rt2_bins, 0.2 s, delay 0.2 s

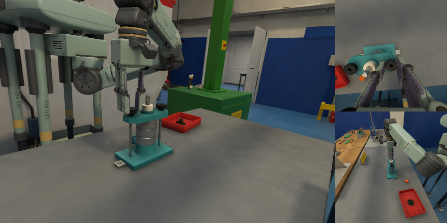R 612 -203 162, 0 0 -100, -37 -93 0, 29. Base. Camera 899 -559 273, -44 86 -27, 88 47 7

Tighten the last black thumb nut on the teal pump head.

0 128 128 128 128 128 44 255 128 128 128
